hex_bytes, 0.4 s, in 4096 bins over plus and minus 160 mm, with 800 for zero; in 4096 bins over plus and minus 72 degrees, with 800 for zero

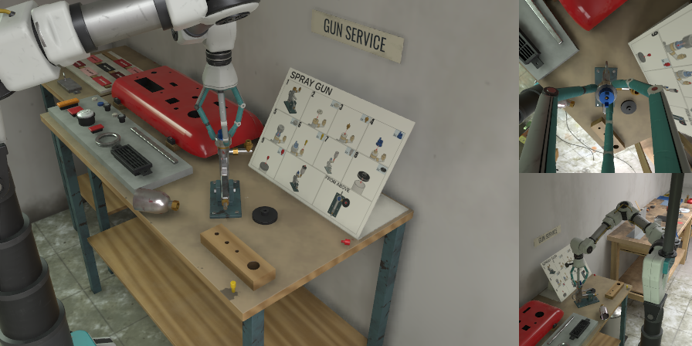R -93 657 1182, 0 100 -1, 91 -1 -42, 36, tips 0 -24 198, 26 6 199, -14 18 198. Base. Camera 814, 0 54 84, 100 0 0

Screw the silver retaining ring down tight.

800800800800800800C058007708108BC83381D77D89181F800800800
